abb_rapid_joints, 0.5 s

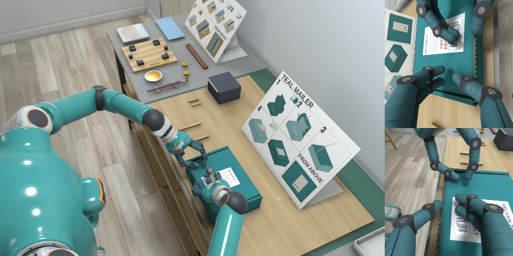R joints 67 46 -46 91 105 -60 34, 509 -6 107, -2 79 -61, 99 9 9, 21, tips 0 -20 146, 12 19 147, -12 18 146. L joints 61 51 -42 117 50 -69 61, 531 74 107, 52 -42 -74, -82 1 -58, 12, tips 0 14 145, 12 -15 147, -12 -15 146. Torso joints 457. Base. Camera 211 -592 1091, 27 62 -74, 92 -40 0
T_ROB_R: MoveAbsJ [66.6,46.3,-45.8,91.1,104.8,-59.6,34.0], vmax, fine, tool0;
T_ROB_R: g_MoveTo 20.6;
T_ROB_R: Set_thumb [0.0,-19.6,145.9];
T_ROB_R: Set_index [11.5,18.6,147.1];
T_ROB_R: Set_middle [-11.5,17.7,146.2];
T_ROB_L: MoveAbsJ [60.5,51.0,-42.1,117.4,50.4,-68.8,60.7], vmax, fine, tool0;
T_ROB_L: g_MoveTo 12.1;
T_ROB_L: Set_thumb [0.0,14.3,144.8];
T_ROB_L: Set_index [11.5,-14.9,146.7];
T_ROB_L: Set_middle [-11.5,-14.9,146.3];
Set_torso [457.1];
Set_base [0.0,0.0,0.0];

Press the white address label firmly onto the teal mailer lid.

T_ROB_R: MoveAbsJ [73.0,37.7,-45.6,71.9,107.0,-64.7,25.0], vmax, fine, tool0;
T_ROB_R: g_MoveTo 20.9;
T_ROB_R: Set_thumb [0.0,-19.2,145.8];
T_ROB_R: Set_index [11.5,18.5,147.2];
T_ROB_R: Set_middle [-11.5,18.0,146.2];
T_ROB_L: MoveAbsJ [60.5,51.0,-42.7,117.1,50.3,-68.4,60.8], vmax, fine, tool0;
T_ROB_L: g_MoveTo 20.5;
T_ROB_L: Set_thumb [0.0,22.6,147.8];
T_ROB_L: Set_index [11.5,-14.6,146.9];
T_ROB_L: Set_middle [-11.5,-15.0,146.3];
Set_base [0.0,0.1,0.0];
